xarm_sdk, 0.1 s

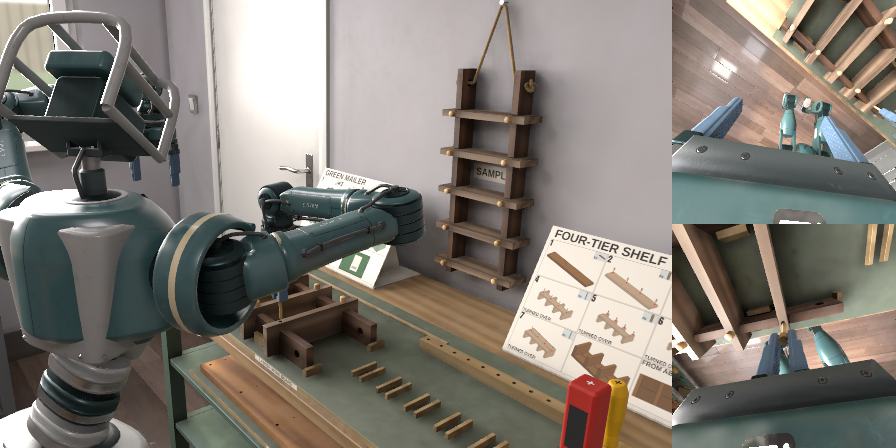R 379 -106 149, 0 0 -100, -40 -92 0, 12. L 408 254 356, 0 0 -100, 0 -100 0, 110. Base. Camera -585 -759 643, 84 45 -28, 47 -88 0
right.set_servo_cartesian([379.3, -105.5, 148.7, -180.0, -0.2, -23.6])
right.set_gripper_position(95)
left.set_servo_cartesian([408.0, 254.0, 356.1, 180.0, 0.0, 0.0])
left.set_gripper_position(850)
base.move(0.0, 0.0, 0.0)

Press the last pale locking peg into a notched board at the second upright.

right.set_servo_cartesian([378.5, -105.0, 137.7, -180.0, -0.2, -24.1])
right.set_gripper_position(0)
left.set_servo_cartesian([407.9, 254.0, 356.0, 180.0, 0.0, 0.0])
base.move(0.1, 0.2, 0.0)
